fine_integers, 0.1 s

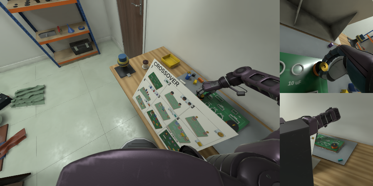R 424 -395 66, 0 1 -100, 7 100 1, 23, tips 13 21 104, 20 56 106, 5 57 105, -9 34 56, -18 33 50. Base. Camera 120 -3 570, 54 0 -84, 0 -100 0
42417,-39467,6601,1123,31363,90,2331,1259,2052,10408,1996,5607,10572,532,5681,10516,-861,3353,5571,-1810,3286,5014,0,0,0

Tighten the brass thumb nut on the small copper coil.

42405,-39479,6594,1132,31371,75,377,1558,4911,9337,1807,3952,9974,433,4270,9954,-861,3353,5371,-1710,3286,4814,-13,-4,-1
